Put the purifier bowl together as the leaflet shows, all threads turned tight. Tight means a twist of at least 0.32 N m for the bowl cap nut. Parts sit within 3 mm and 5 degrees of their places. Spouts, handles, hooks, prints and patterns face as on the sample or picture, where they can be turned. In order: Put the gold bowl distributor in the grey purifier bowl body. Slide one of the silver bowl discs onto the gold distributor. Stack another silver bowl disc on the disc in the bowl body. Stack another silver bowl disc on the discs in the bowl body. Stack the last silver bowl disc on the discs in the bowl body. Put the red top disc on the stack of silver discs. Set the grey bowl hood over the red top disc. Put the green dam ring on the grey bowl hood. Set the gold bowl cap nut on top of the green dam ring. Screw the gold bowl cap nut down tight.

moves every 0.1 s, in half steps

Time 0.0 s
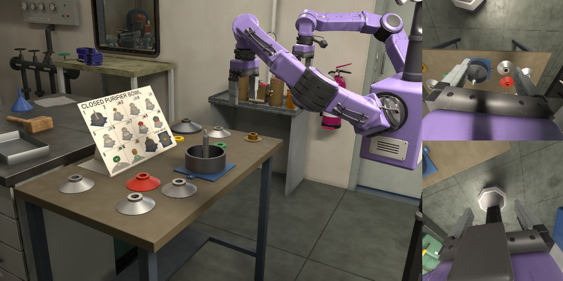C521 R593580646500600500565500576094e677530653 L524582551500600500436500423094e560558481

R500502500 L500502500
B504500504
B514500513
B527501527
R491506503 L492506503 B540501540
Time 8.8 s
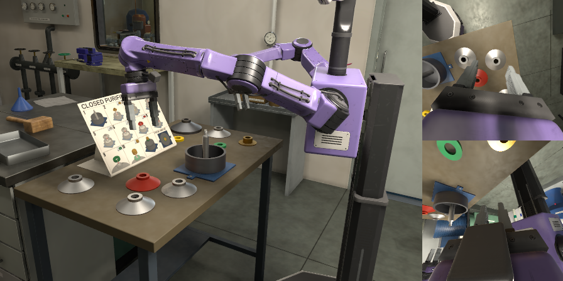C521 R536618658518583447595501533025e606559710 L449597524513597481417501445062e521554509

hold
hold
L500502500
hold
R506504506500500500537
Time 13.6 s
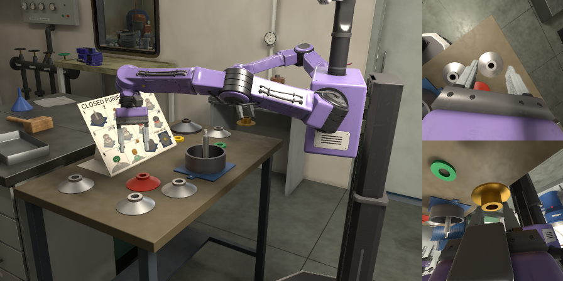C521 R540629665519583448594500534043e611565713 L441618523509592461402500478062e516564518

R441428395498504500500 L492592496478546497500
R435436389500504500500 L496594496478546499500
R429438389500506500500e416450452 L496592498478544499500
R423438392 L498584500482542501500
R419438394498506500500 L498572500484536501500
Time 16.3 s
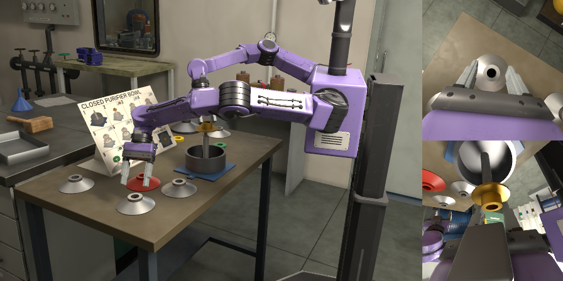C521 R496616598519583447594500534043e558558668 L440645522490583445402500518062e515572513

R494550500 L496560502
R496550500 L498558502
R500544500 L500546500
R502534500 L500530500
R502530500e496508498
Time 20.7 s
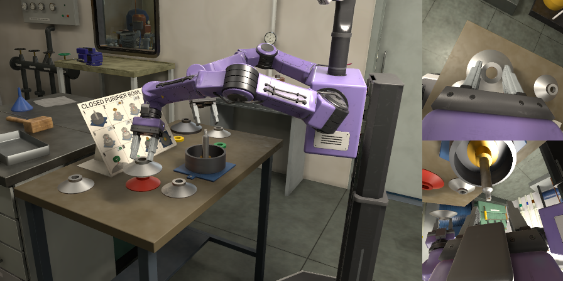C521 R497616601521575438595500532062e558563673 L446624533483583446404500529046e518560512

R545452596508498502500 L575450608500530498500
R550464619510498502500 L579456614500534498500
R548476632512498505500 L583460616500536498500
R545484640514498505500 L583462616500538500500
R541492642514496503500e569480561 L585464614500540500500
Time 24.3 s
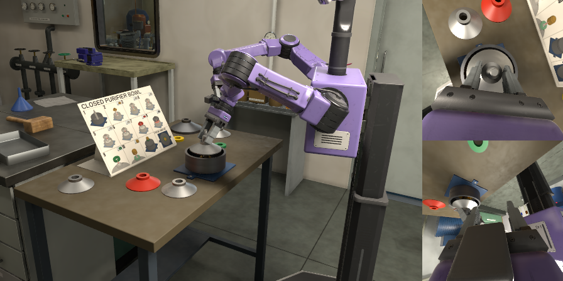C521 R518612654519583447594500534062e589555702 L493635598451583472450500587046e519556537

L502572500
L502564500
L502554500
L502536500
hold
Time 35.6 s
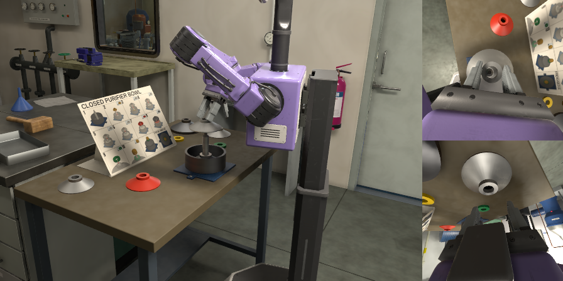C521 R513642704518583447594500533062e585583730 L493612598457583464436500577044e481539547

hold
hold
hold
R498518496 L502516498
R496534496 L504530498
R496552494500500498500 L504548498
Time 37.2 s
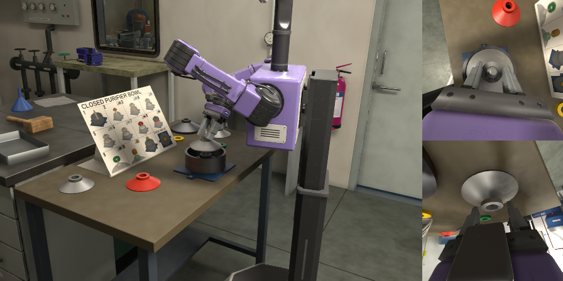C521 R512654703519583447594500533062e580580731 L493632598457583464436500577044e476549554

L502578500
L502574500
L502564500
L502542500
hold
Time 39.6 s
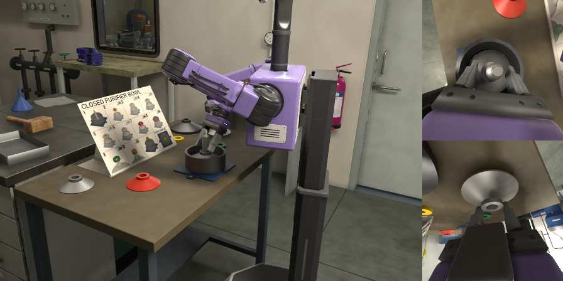C521 R512650703519583447594500533046e581580731 L493640598457583465437500577061e473556558

R500394494 L502392498502506498500
R499388480500502500500 L500382498502506498500
R496396462500502500500 L496390496500506498500
R489410433 L475414485500506500500
R485424407 L451438474500506500500
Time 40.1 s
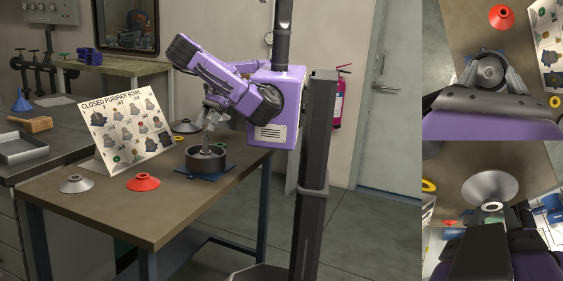C521 R511630696518583447595500532046e585581730 L492619597456584468440500580061e478544547

R480436383 L418462454500506502500
R477446367500502500500 L393478441498508502500
R475450359 L375490434498510502500
R473452358 L365496435498512504500
R471450360 L361502439498514504500
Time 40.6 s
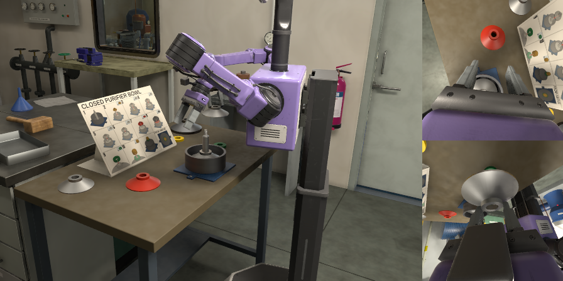C521 R507620674518584448595499532046e576569729 L473615587454584470445500583061e480542527

R467446362 L357508445498514506500
R465444362 L354514453496514506500
R463442362 L352518457496516506500
R463444360 L350520461496518506500
R465448358 L350522465498518506500
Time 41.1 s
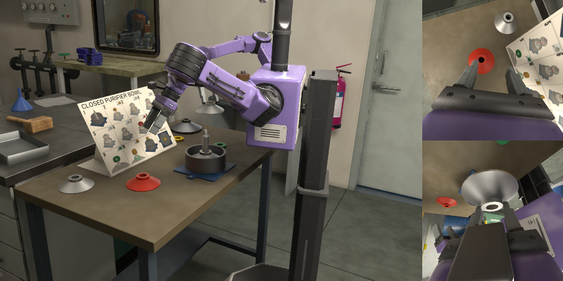C521 R499607644518584448595499531046e559554722 L441617578449582473454500589061e481547513

R471458354 L350522465498520506500
R477468351496498502500 L350522465500522506500
R485482349e414454424 L350524461500524506500
R494496347 L350522459500524504500
R499510352498498500500 L352522455500524504500
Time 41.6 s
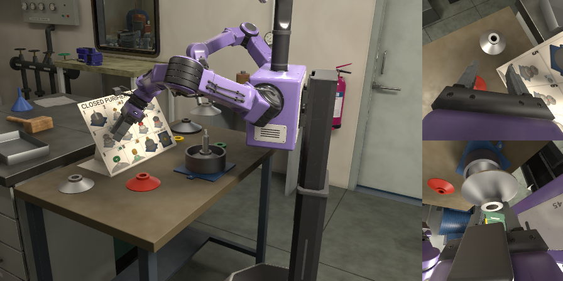C521 R496602615518584448595500533046e541543708 L412621570444581481468500595061e479555509

R503522360 L354522451500526502500
R501536390 L358526449500528500500
R502546424 L362532449500530500500
R500548458e467506470 L380544456500530498500
R501544482e481508485 L402558465500528498500
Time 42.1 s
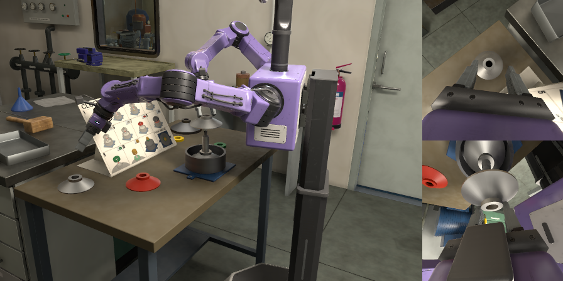C521 R496609598519583448594499533046e528542696 L385627561443581492486500599061e476563508

R500532494e490504494 L435574479502528496500
L464584490502526496500
L484578497502520496500
L496564500
L498540500500506500500
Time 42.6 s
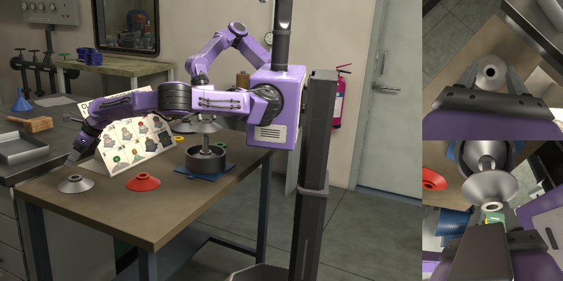C521 R496612597519583448594500533046e527542695 L379641558444583500500500600061e473572509

hold
hold
hold
hold
R500516500 L500518502
R498530502 L500534502
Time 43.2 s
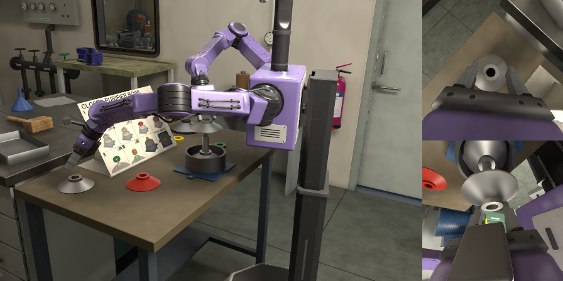C521 R496613597519583448594500533046e527542695 L379643559444583501501500600061e473573509

R498548502 L500550502
R498556502 L498560502
R500556500 L498556502
R502550500 L500546500
R502540500 L502528500
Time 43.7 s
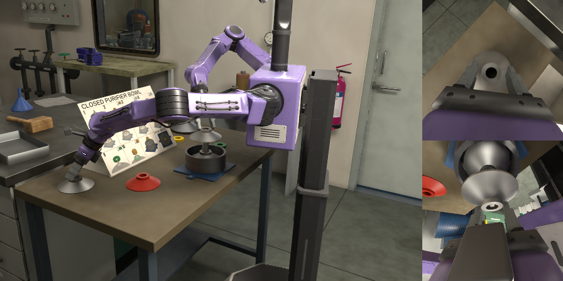C521 R496622597519583448594500533046e523546694 L379653559444583500501500600061e471577511

R502532500 L502516500
R500526500e494504494
R500526500e494504494
R500534500e490508494
R500546500e484514493
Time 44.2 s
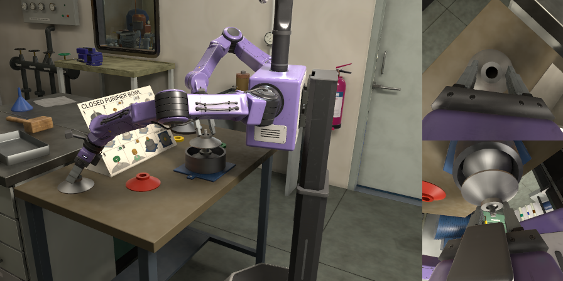C521 R496628597519583448594500533046e521548693 L379655559444583501501500600061e471578511

R500558500e479522489
R500564502e478524491
R500560500
R500552500
R502534500
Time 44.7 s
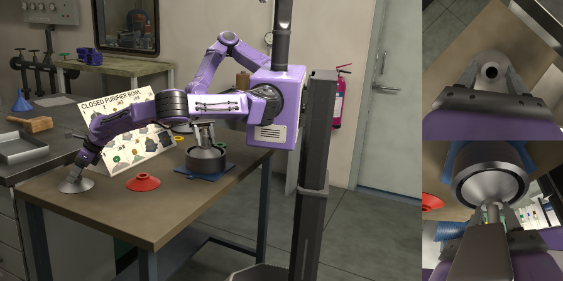C521 R496639597519583448594500533046e517552692 L379655559444583501501500600061e471578511

hold
hold
hold
R500504500500500500516 L500502500500500500463
hold
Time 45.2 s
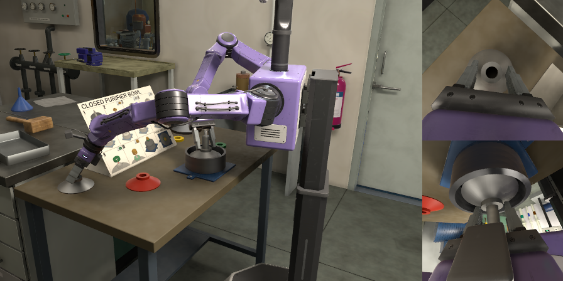C521 R496641597519583447594500533051e517553691 L379655559444583501501500600061e471578511

hold
hold
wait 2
R500478500500498500500 L500478500
R500452500 L500452500
R502416500502496502500e532460510 L500414500
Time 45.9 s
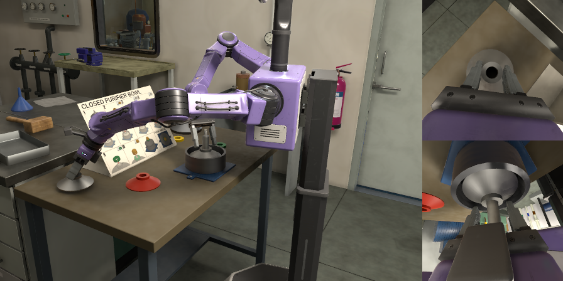C521 R495639597519583448594500534062e517553692 L378652559444583500501500600046e472577511

R502392502502496502500e540450510 L504388502500498500500
R504388504502496502500e542452510 L516378505500494500500
R499398512e539460514 L532382510500492500500
R492424536502498500500 L559398521500488498500
R483448565 L585412530500486498500
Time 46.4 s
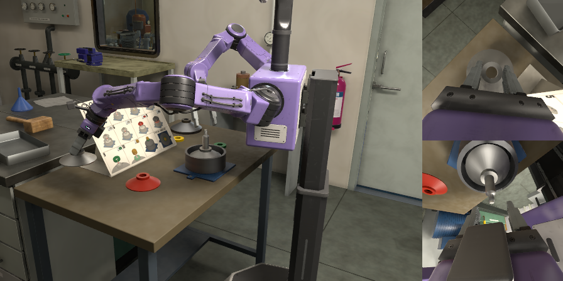C521 R495619599519584449594500535062e525544695 L383630560444583499497500600046e475567507

R475468599502502500500 L610428537500482500500
R470482623 L628442544500480500500
R467494639502506500500e563518569 L636454545498476500500
R465502644502508500500e563520565 L640460545498474498500
R465508648502510500500e563522559 L642466543498472498500
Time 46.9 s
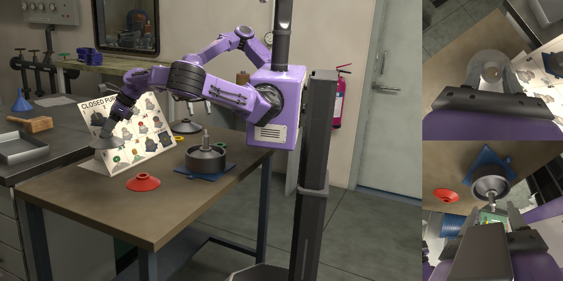C521 R489614625517584449595501532062e536546708 L409617569445583490482500598046e481557504

R467510649502510500500e561524555 L642468543500470498500
R471512649502510500500e560526549 L644468541500470500500
R473512649502510500500e556526545 L644468541500468500500
R475514651502512500500e552528539 L646470541498468500500
R477516651502512498500e546528534 L646472541498468498500
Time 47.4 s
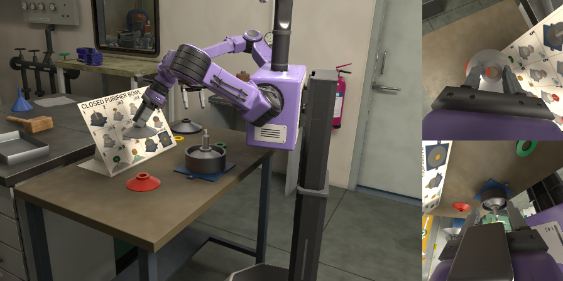C521 R483616654513585448597501525062e548552718 L437610578448583479462500593046e484548508

R479518651500512498500e541526528 L646476543498470498500
R479520651500512498500 L646476545500472498500
R477520651500510500500 L646480547500472500500
R477522651500510500500 L646482549500474500500
R475522651500508500500 L644486553500476500500
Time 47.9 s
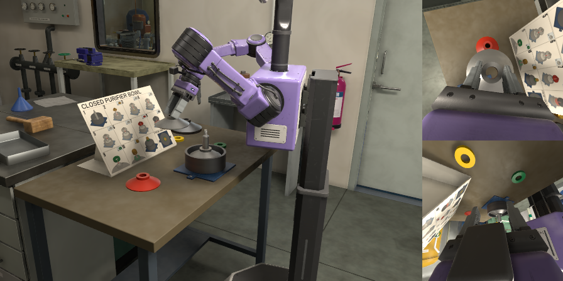C521 R478618683509584446598500518062e555557723 L465605587453583470445500584046e485539521

R473524649500508500500 L643492555500480498500
R469528649 L637498555500482498500
R467530645500504500500 L628506552500486498500
R470540631 L600522541500490498500
R475552611500500500500 L571538530500494498500
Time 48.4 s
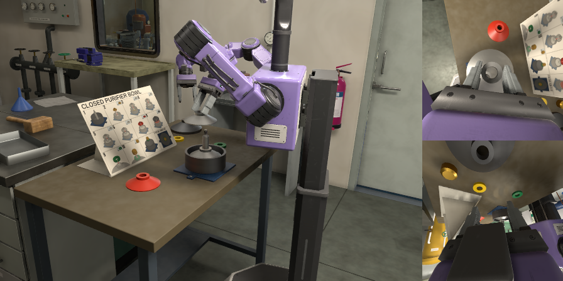C521 R472624711508583445599501515062e549561723 L490605597456583465437500578046e485535540

R482568575500498500500 L539546516
R488578543500496500500 L520544507
R493572518 L508530502
R498560506
R500538502500498500500
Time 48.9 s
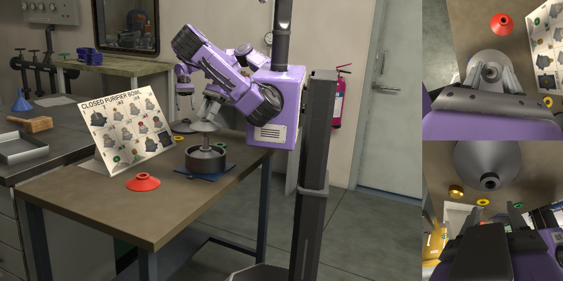C521 R470636718509583445599500517062e542568722 L493611598457583464436500577046e482538546

hold
hold
hold
hold
L500518498
L502534498
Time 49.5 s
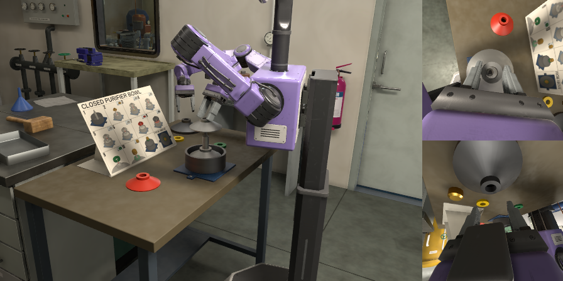C521 R470638719509583445599500517062e541569722 L493612598457583465436500577046e482538547

L502552498
L500560500
L500560500
L502554500
L502542500
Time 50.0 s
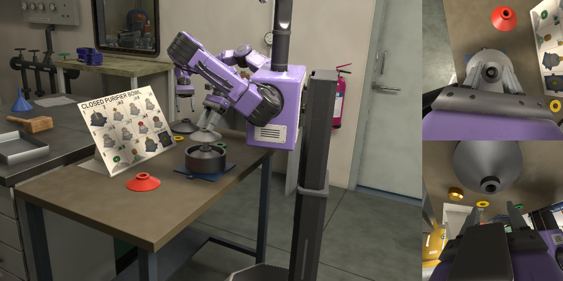C521 R470638719509583445599500517062e541569722 L493622598457583464436500577046e478544551

L502532500
L500526500
L500528498
L500540498
L500554500
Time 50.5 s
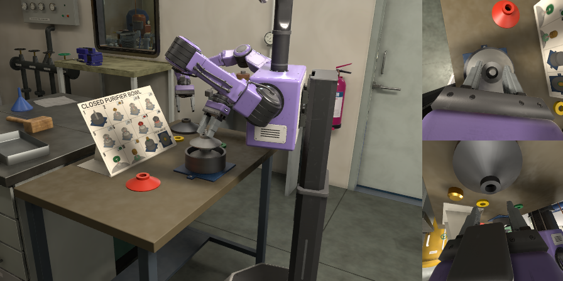C521 R470638719509583445599500517062e541569722 L493628598457583464436500577046e477547553

L500562500
L502558500
L502542500
hold
hold
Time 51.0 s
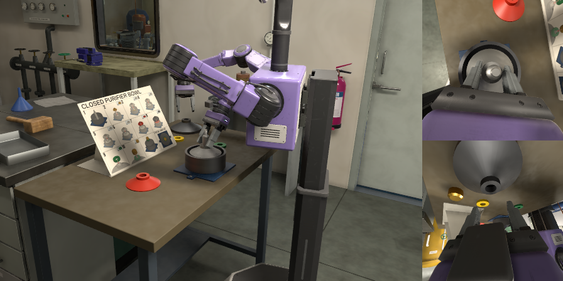C521 R470638719509583445599500517062e541569722 L493638598457583464436500577046e474553557

hold
hold
L500502500
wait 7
L500502500500500500516
hold
